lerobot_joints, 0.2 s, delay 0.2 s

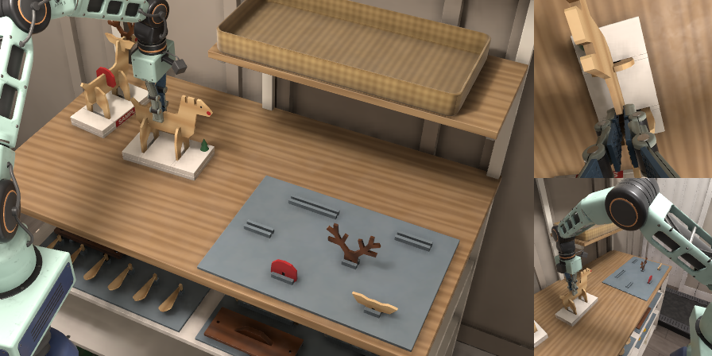R joints -12 51 -32 76 29 61 74, 625 -76 954, 1 1 -100, -99 15 -1, 5. Torso joints 394. Base. Camera -764 -701 2085, 72 19 -67, 25 -97 0
{"j1.pos": -11.7, "j2.pos": 50.6, "j3.pos": -32.4, "j4.pos": 76.0, "j5.pos": 28.8, "j6.pos": 61.1, "j7.pos": 73.9, "grip.pos": 4, "t1.pos": 394.1, "forward.pos": 0.0, "left.pos": 0.0, "turn_left.pos": 0.0}

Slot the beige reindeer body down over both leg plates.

{"j1.pos": -11.5, "j2.pos": 51.2, "j3.pos": -32.1, "j4.pos": 76.2, "j5.pos": 29.0, "j6.pos": 60.3, "j7.pos": 73.7, "grip.pos": 0, "t1.pos": 394.1, "forward.pos": 0.1, "left.pos": 0.1, "turn_left.pos": 0.0}
